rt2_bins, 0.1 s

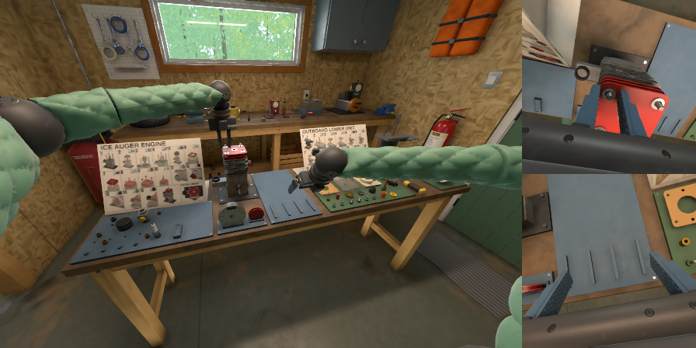R 647 -337 126, 57 -1 -82, -1 -100 0, 106. L 893 -64 241, 0 0 -100, -1 -100 0, 25. Base. Camera 149 -28 518, 83 -22 -50, -26 -97 0

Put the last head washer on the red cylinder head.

0 128 128 128 128 128 128 10 128 128 133 128 128 128 181 128 128 128
